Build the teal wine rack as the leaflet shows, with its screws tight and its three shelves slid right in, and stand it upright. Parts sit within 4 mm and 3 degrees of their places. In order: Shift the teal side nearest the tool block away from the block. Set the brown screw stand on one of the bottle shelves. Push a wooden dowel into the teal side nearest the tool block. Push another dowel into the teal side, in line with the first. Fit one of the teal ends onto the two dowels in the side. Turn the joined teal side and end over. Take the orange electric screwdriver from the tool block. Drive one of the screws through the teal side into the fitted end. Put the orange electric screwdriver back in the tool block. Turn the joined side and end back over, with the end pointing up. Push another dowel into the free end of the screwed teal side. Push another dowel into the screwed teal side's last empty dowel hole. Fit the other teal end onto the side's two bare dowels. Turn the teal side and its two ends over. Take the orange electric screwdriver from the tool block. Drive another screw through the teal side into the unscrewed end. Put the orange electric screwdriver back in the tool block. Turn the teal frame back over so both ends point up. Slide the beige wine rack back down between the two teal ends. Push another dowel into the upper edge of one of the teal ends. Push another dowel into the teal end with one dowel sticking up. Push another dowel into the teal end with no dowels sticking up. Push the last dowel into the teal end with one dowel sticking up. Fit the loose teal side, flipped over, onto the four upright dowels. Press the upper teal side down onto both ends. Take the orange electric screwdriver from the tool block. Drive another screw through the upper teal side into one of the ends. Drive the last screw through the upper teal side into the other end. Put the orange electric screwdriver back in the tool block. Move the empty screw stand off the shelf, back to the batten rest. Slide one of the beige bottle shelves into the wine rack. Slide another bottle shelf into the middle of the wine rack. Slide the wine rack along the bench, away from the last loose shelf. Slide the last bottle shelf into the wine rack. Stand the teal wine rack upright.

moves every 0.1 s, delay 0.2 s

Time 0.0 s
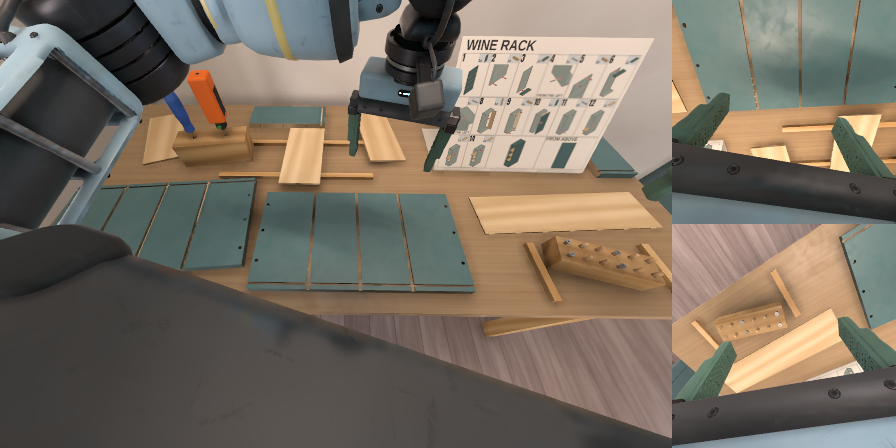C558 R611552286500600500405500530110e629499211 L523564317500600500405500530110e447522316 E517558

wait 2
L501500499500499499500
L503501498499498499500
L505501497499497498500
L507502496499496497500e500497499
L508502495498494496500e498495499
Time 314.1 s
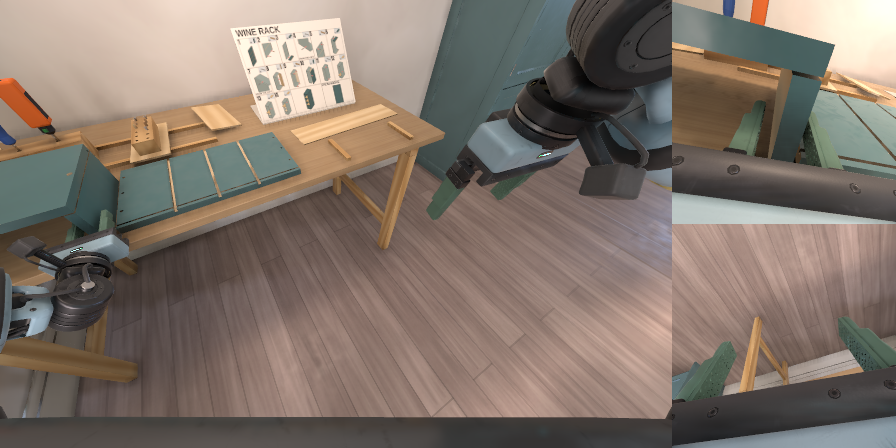C550 R551560308494598516406500466110e617544275 L367594329450500587587499550040e360538240 E500550

L520495466
L517484471
L511471480
L505459490
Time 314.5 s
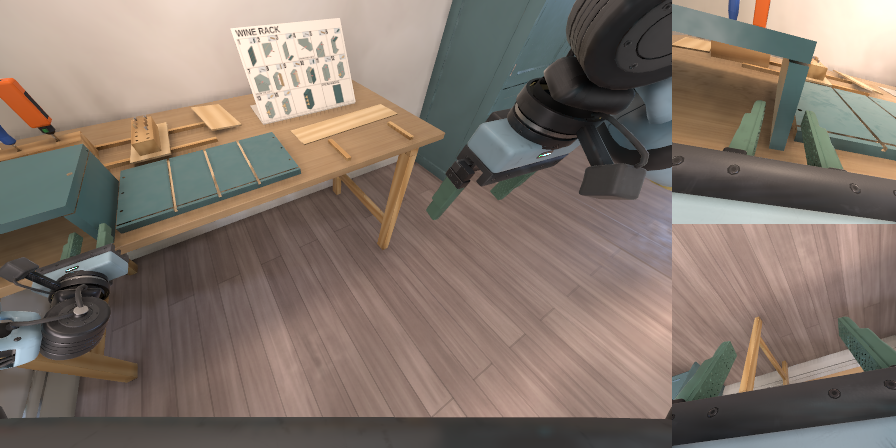C550 R551560308494598516406500466110e617544276 L375592317450500587587499550040e357540231 E500550

L502450497
L500447500500500500500e500523457
L500448500e502516472
L500450500e502511483
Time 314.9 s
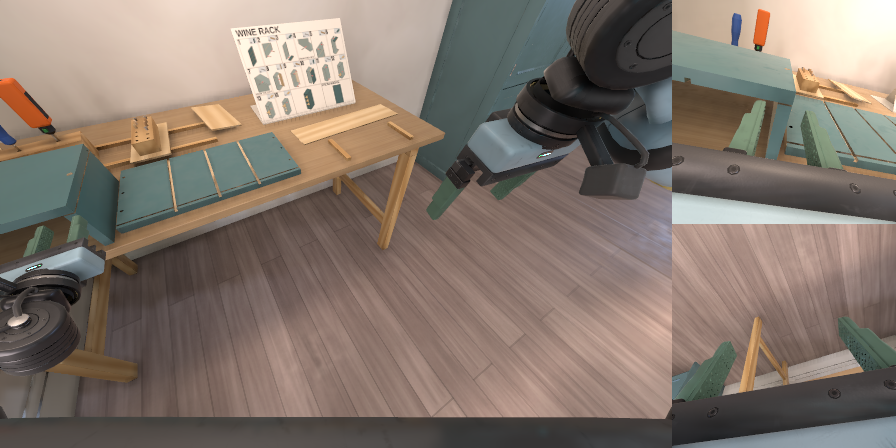C550 R551560308494598516406500466110e617544276 L377573313450500587587499550040e355549210 E500550

L500457500e501507491
L500470500e500501497
L500482500
L500492500
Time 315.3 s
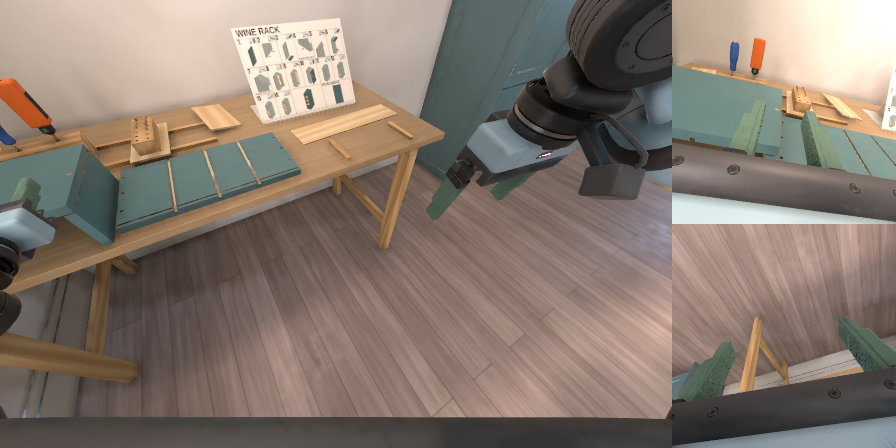C550 R551560308494598516406500466110e617544276 L377554313450500587587499550040e356552205 E500550

hold
hold
hold
L500501500500500499500
L499501501501500498500
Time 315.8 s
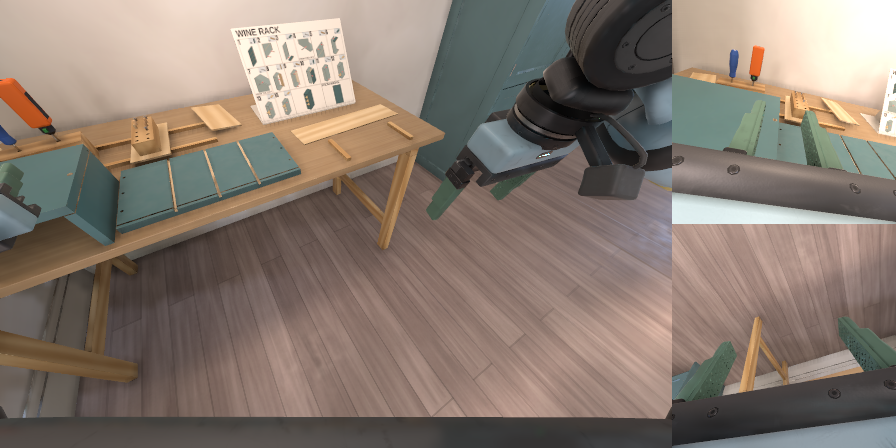C550 R551560308494598516406500466110e617544276 L377551313450500587587499550040e356552206 E500550

L499501501501500497500
L499502501501500496500
L499502501501499495500
L498503501501499494500e500503501
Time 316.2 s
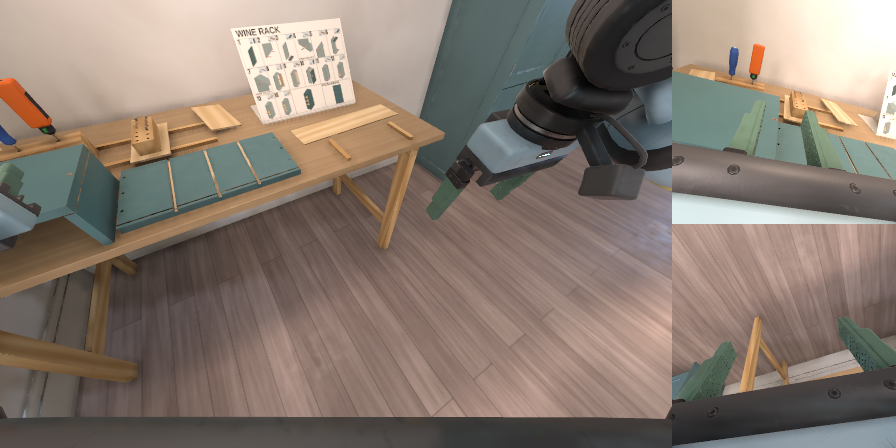C550 R551560308494598516406500466110e617544276 L376551314450501587587495550040e356552206 E500550

L498503501501499493500
L498503502502499492500
L498504502502499490500e501505502
L498505502502499489500e501507501
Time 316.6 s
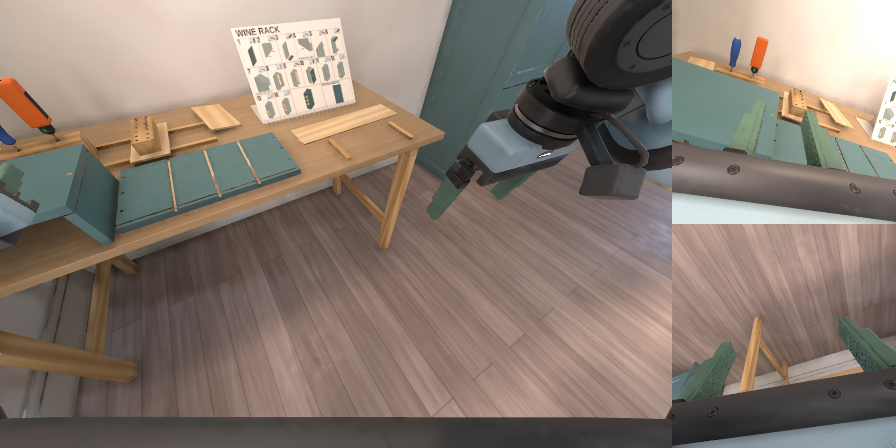C550 R551560308494598516406500466110e617544276 L376553314449505586585485551040e356553206 E500550

L498505503503498488500e500506503
L498506503503498487500e500505503
L499506504503498486500e500505504
L500507504503498485500e500506504
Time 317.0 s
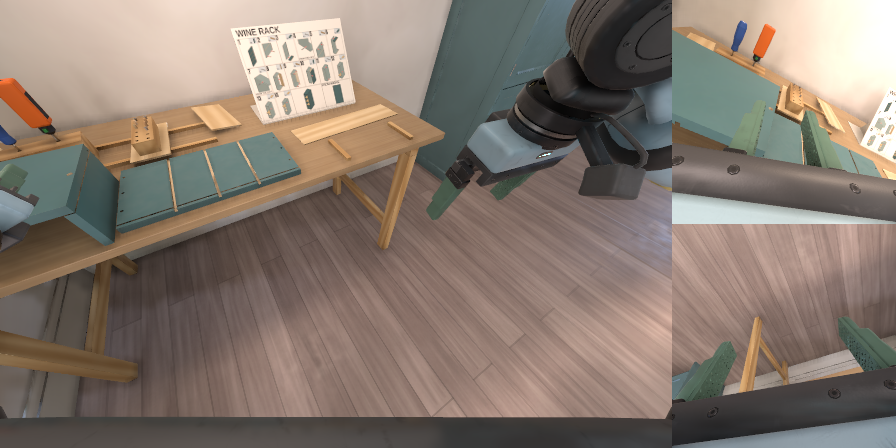C550 R551560308494598516406500466110e617544276 L375555315449510585579468552040e356555208 E500550

L500506504504498484500e501505505
L500506505504498483500e501504505
L501506505504498483500e501504506
L503506506504498482500e501505507
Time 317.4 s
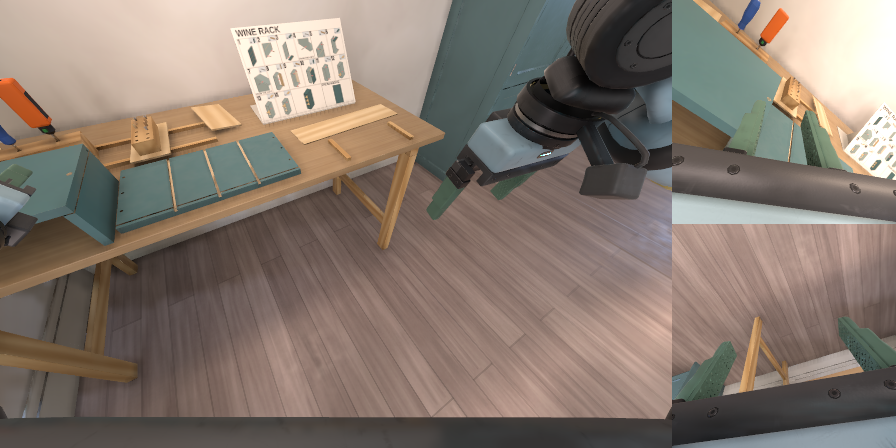C550 R551560308494598516406500466110e617544276 L375558317449518584568448552040e356557210 E500550

L504507506504497481500e501506508
L505506506504497480500e501505508
L506507507503497479500e500504508
L507506507503497479500e501504510
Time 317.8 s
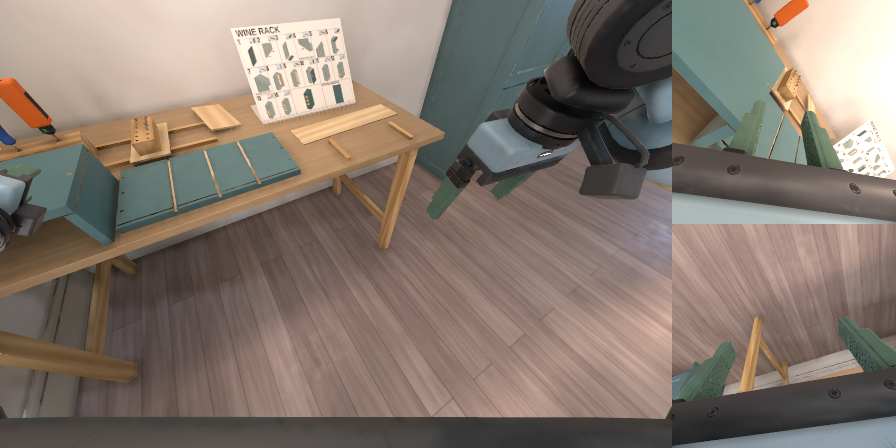C550 R551560308494598516406500466110e617544276 L376560320452527584548428550040e357559213 E500550

L508505508504497479500e502503511
L510505508504496478500e502504512
L511503508504496478500e502503512
L513502508503496478500e501502512
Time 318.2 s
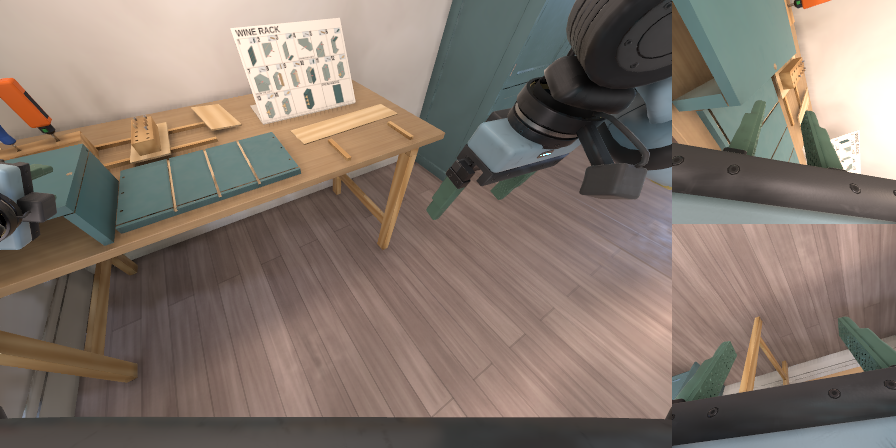C550 R551560308494598516406500466110e617544276 L380563323458537583520415548040e357561218 E500550

L514502508503496478500e501500513
L515502508502496478500e502501514
L517504508501496477500e502500514
L521507507499496476500e503500515
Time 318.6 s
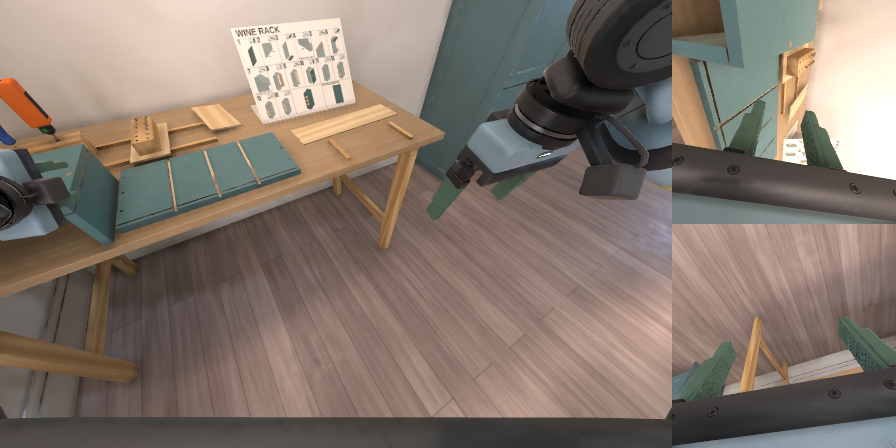C550 R551560308494598516406500466110e617544276 L386563326467546582488411545040e358561224 E500550

L524509506497496477500e503499517
L526508505497496478500e504498518
L527507504496496478500e504500517
L528505503495496479500e504498518
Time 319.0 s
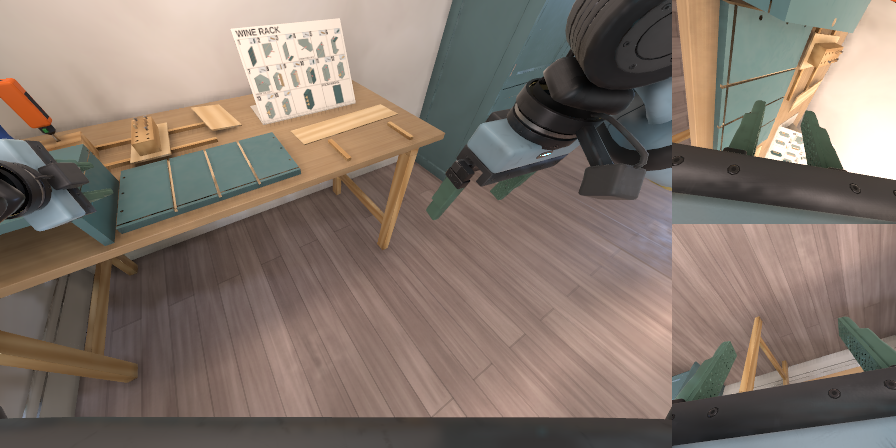C550 R551560308494598516406500466110e617544276 L395567329479558579456422545040e360561231 E500550

L528503502494495480500e504495519
L528502501493495481500e505494519
L529500500493495482500e505492519
L529500499492495483500e504489518
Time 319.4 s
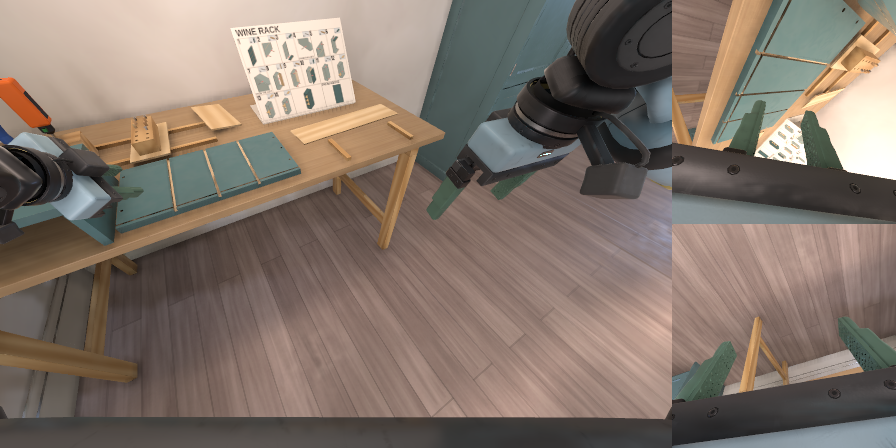C550 R551560308494598516406500466110e617544276 L408568330493569572432444547040e362560239 E500550

L528498498492495485500e505487519
L526497496492495486500e505487516
L525496494491494487500e505486516
L523495494491494489500e507484517
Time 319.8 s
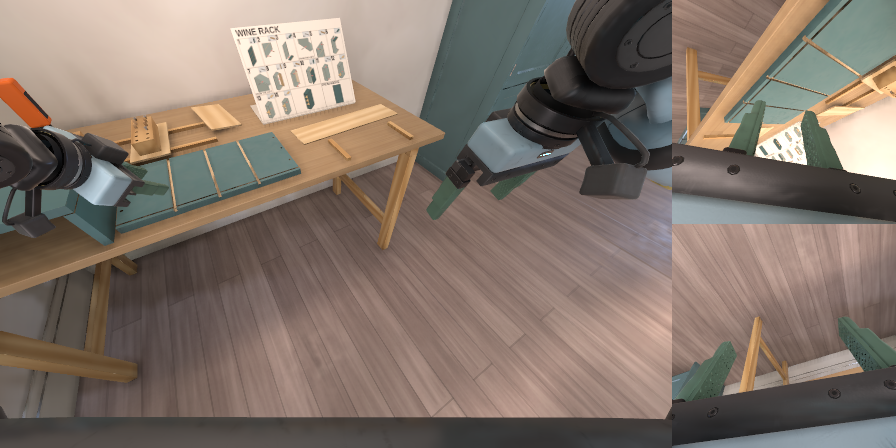C550 R551560308494598516406500466110e617544276 L420568329504577564418467546040e364555247 E500550

L521494493491493491500e506483516
L519493492490493492500e505481514
L517493491490492492500e505480512
L515492491491492493500e505480510
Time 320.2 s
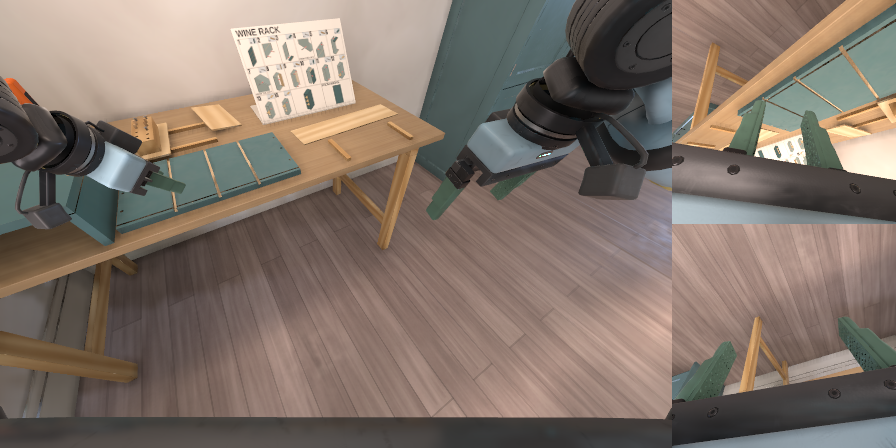C550 R551560308494598516406500466110e617544276 L429565326510584553410485540040e366548254 E500550

L513493490491492495500e506480510
L511492490492491496500e505479508
L509491490492491497500e505479507
L507491490492491498500e505479506
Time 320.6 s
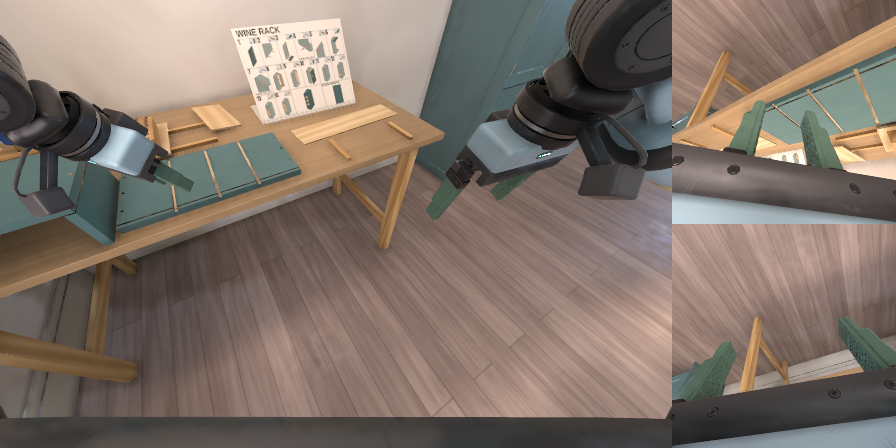C550 R551560308494598516406500466110e617544276 L435562322510590543404497529040e368539258 E500550

L506491490492490498500e504479505
L504492490493490498500e505480502
L503491490494490499500e504480501
L501491490494490500500e504482501
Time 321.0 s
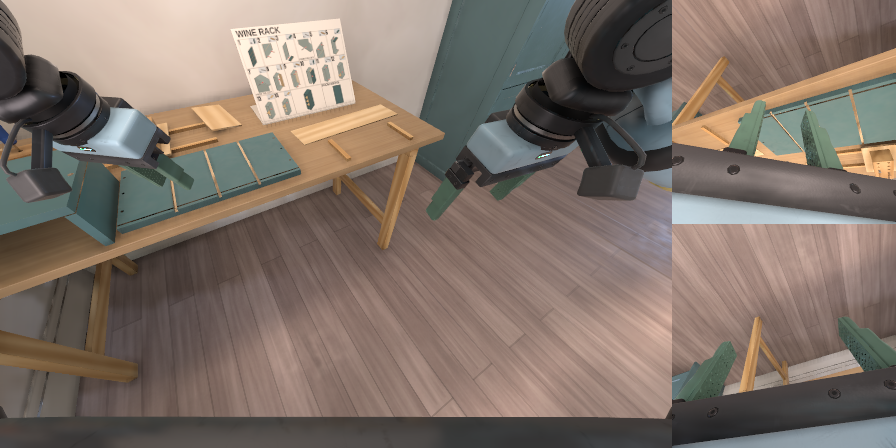C550 R551560308494598516406500466110e617544276 L437559317508594534401503515040e370531260 E500550

L500491491494490500500e504482500
L500491492495491500500e504482499
L500492492496491500500e503484498
L499492492496491501500e503484498
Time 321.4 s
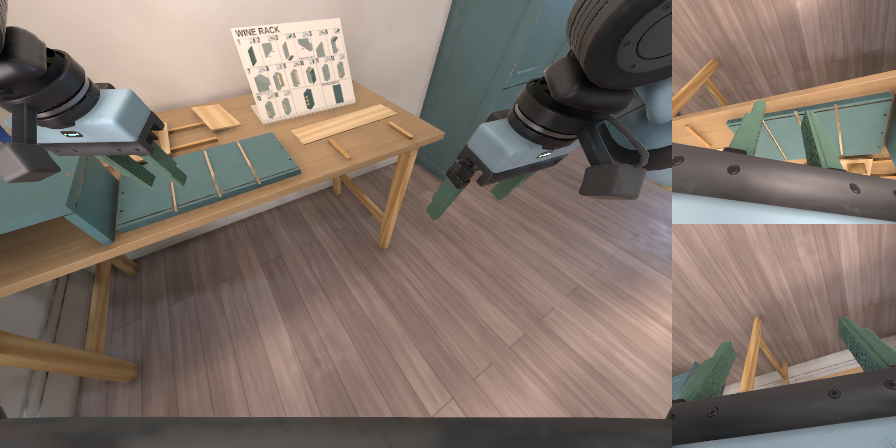C550 R551560308494598516406500466110e617544276 L437554313503596527400503500040e372522259 E500550

L498493492496492501500e502486497
L498493493497493501500e502488497
L498494494497493500500e503488497
L499494495497493500500e502489497
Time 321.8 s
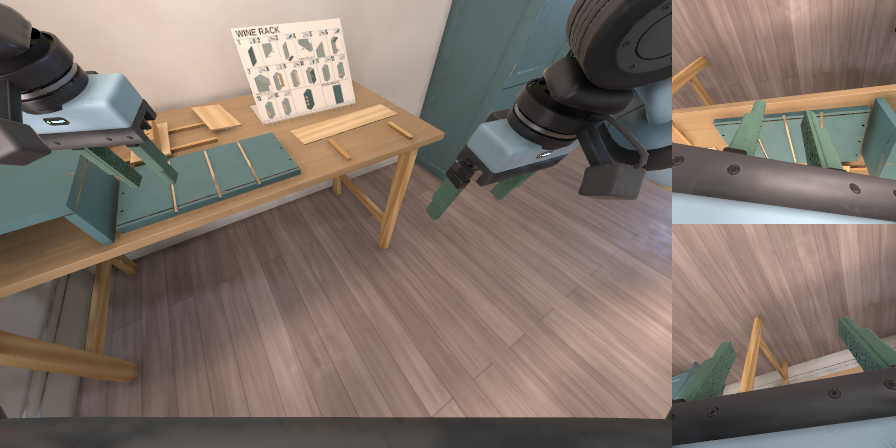C550 R551560308494598516406500466110e617544276 L437551310499598522401502487040e373516258 E500550

L499495495498494501500e502491498
L498495496498495501500e502492498
L498496496499496500500e501494497
L499497497499497500500e501495498
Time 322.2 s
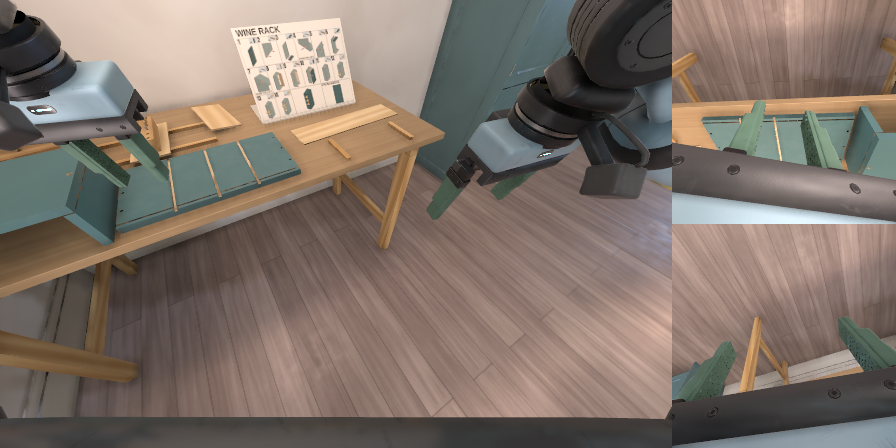C550 R551560308494598516406500466110e617544276 L436549308496598518402500478040e374512257 E500550

L500498498499498500500
L500499499
L499500500500499500500
hold
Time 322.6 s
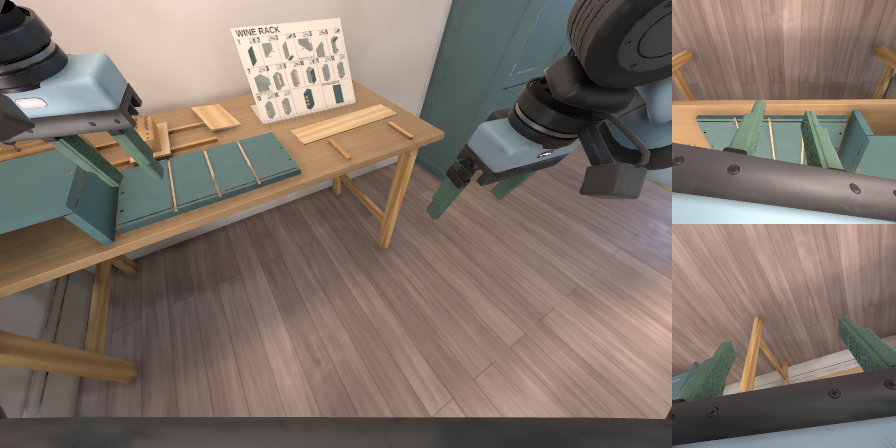C550 R551560308494598516406500466110e617544276 L436548307496599517403500475040e374510257 E500550

L500500500
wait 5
L501500499
hold
L500499500
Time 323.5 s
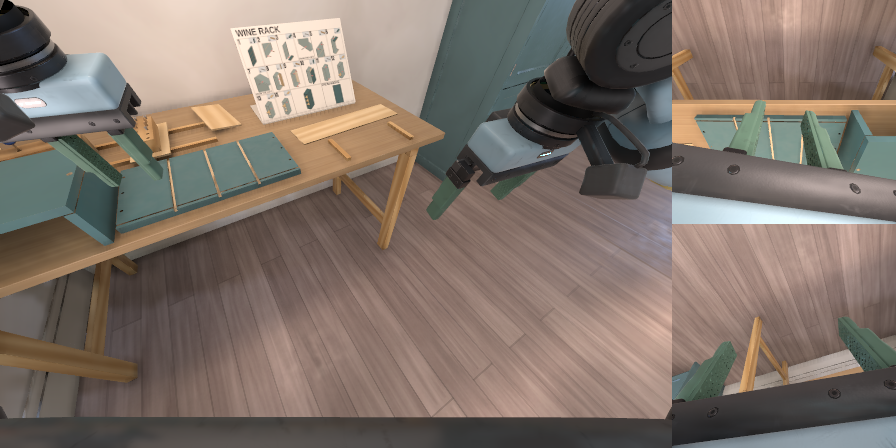C550 R551560308494598516406500466110e617544276 L436548307496598517403500474040e374511257 E500550

hold
hold
R500495500e498499501 L500496500e500503504
R500488500e496495501 L500489499e500505508
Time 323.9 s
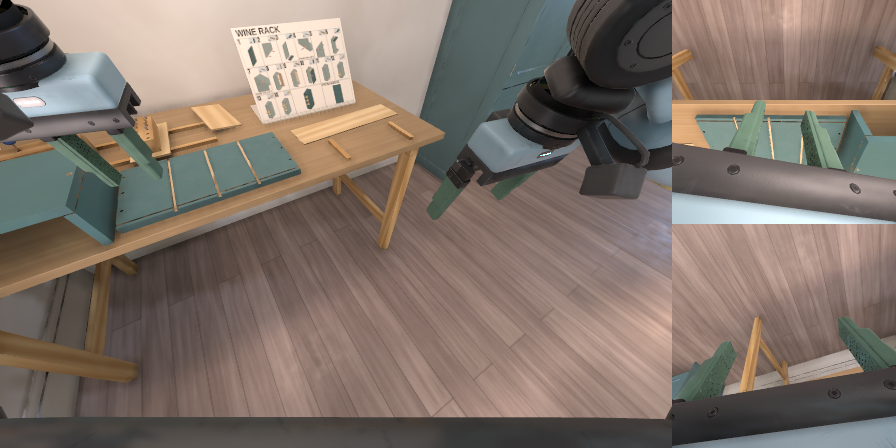C550 R551560308494598516406500466110e617544276 L436548307496598517403500474040e375510257 E500550

R499482500e496489500 L500482499e501501508
R499478500501500500500e496485500 L500477500e502497508
R500472500e496480500 L500472500e504494508
R501474500e497478499 L500475500e504492506
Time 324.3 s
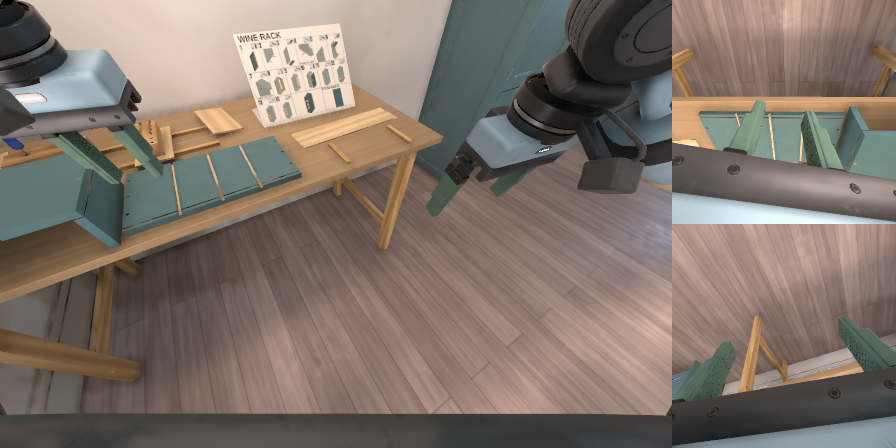C550 R550559309494598517406500466110e615546278 L436547308496598517403500474040e375517262 E500550

R500480500e499480498 L500480500501500501500e503490504
R500482500e499482498 L500481500e502489503
R500480500e499480498 L500480500e502488503
R500479500e499479497 L500480500e502488502
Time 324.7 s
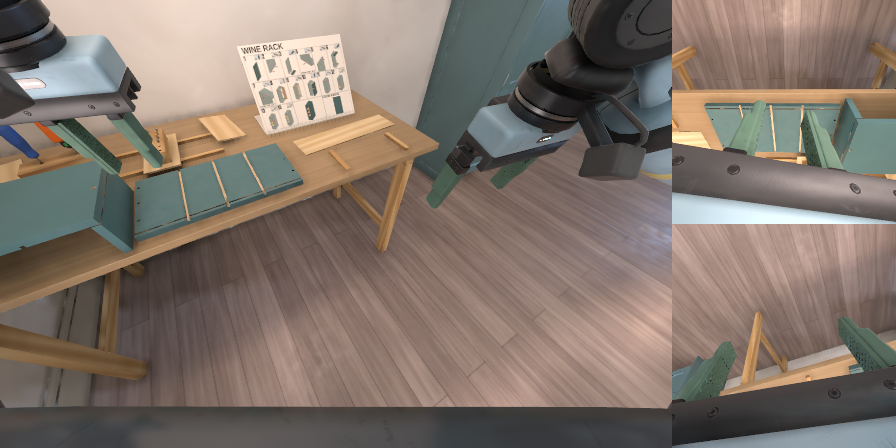C550 R551557311494598517406500466110e614546279 L436545310495598518403500474040e376522266 E500550

R500479500e499479497 L500479500e503487502
R500478500e499479497 L500478500e503487502
R500478500e499479497 L500479500e504487502
R500480500e499480497 L500480500e504488502
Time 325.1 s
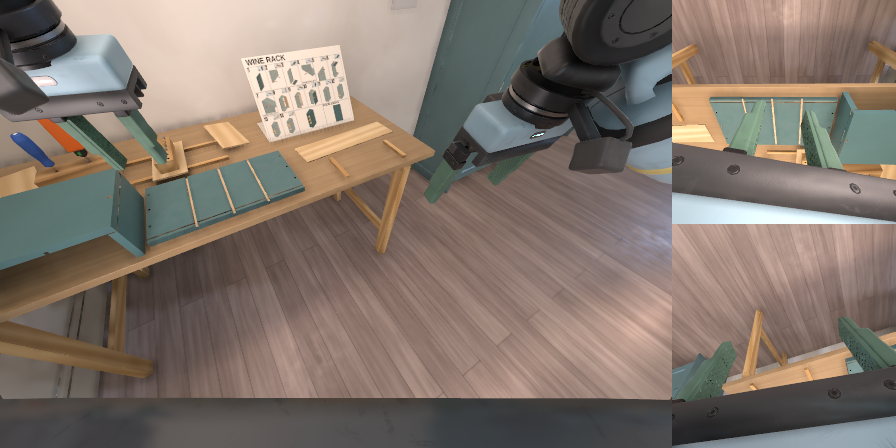C550 R551558314494598517406500466110e614546281 L436546313495598518403500474040e378526270 E500550

R500484500e499483497 L500483500e504491503
R500488500e499486496 L500488501499500500500e504494502
R500494501499500500500e500489495 L500494501e502494500
R500499501 L500500501
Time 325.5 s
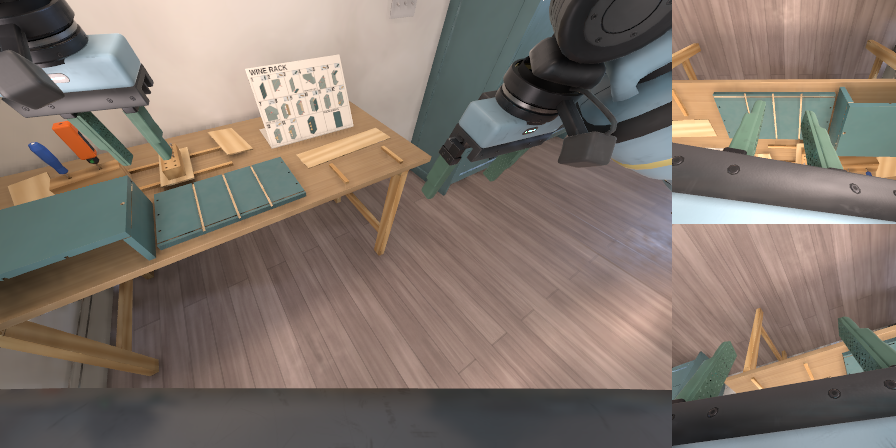C550 R551559317494598517406500466110e613547283 L436547317495598517403500474040e379530274 E500550

L500502500
hold
hold
hold
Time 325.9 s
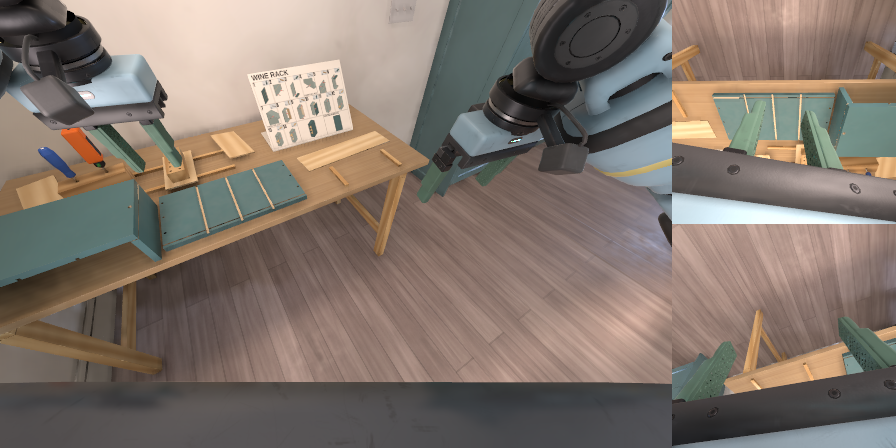C550 R551562319494598516406500466110e614549283 L436550318495598517403500474040e379533275 E500550

B502501500
B507504501
B515508502
B525512504
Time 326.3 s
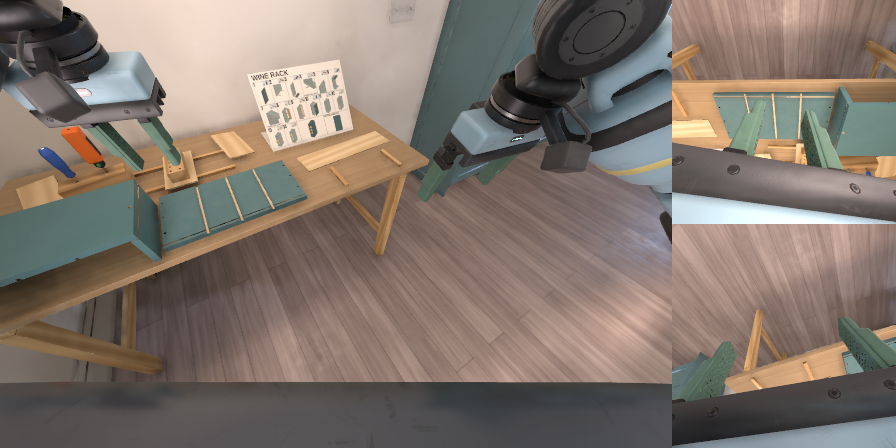C550 R551562319494598517406500466110e613549284 L436550318495598517403500474040e379533275 E500550

B534517505
B541521506
B547524506
B552527507
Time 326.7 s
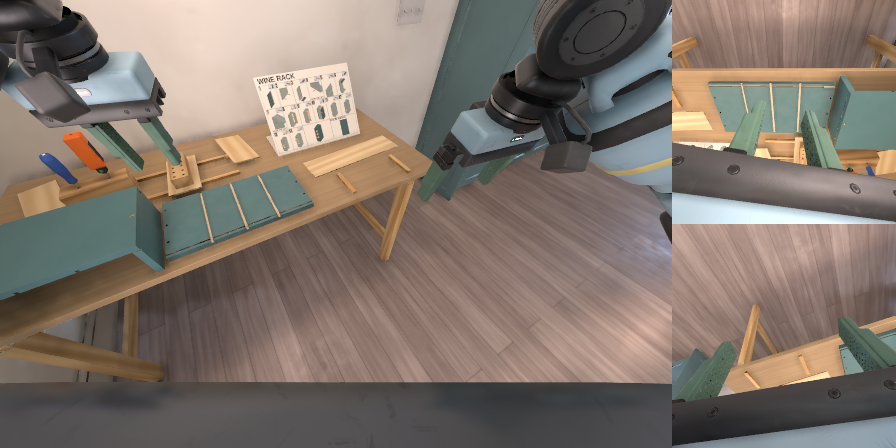C550 R551562319494598517406500466110e613549283 L436550318495598517403500474040e379532275 E500550

B556529508
B559531509
B561532509
B562532508
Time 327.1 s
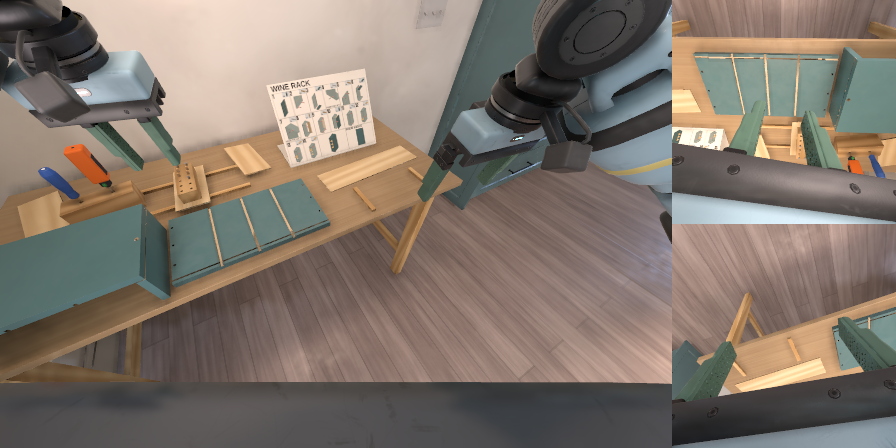C550 R551562319494598516406500466110e613549283 L436550318495598517403500474040e379532275 E500550

B561531508
B558529508
B554528508
B549525507
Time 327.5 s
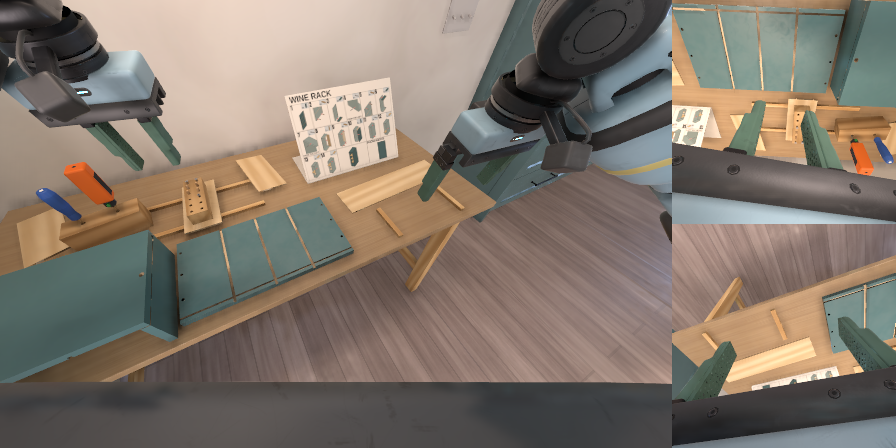C550 R551562319494598516406500466110e614549283 L436550318495598517403500474040e379532274 E500550

B543522506
B537519505
B529515504
B521511503
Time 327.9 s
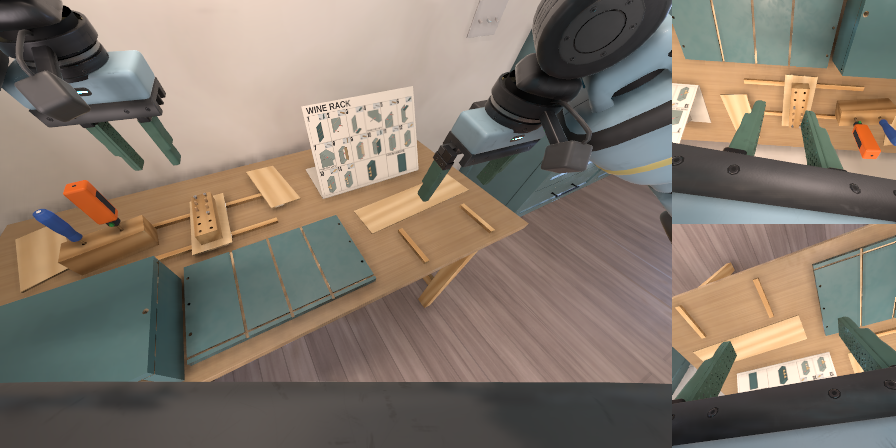C550 R551562319494598516406500466110e614549283 L436550318495598517403500474040e379532274 E500550

B512506502
hold
hold
L501499498500500500519 B500500500
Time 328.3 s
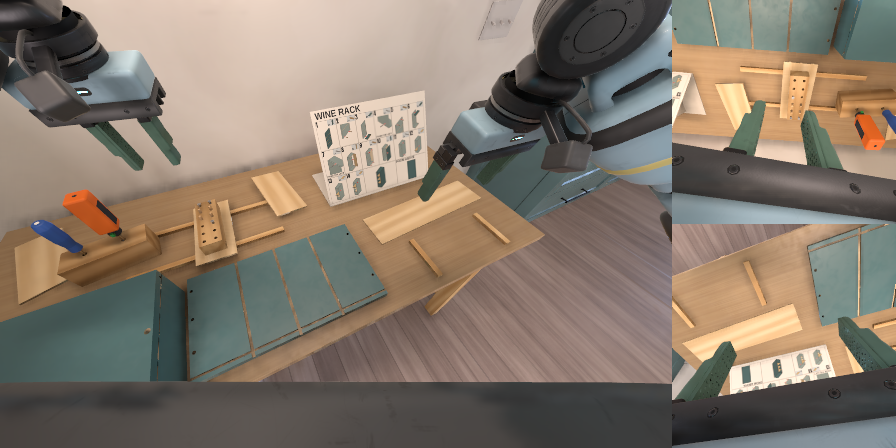C550 R551562319494599516406500466110e614549283 L436550318496598517403500474040e380532274 E500550

hold
hold
hold
L500499499500500500505
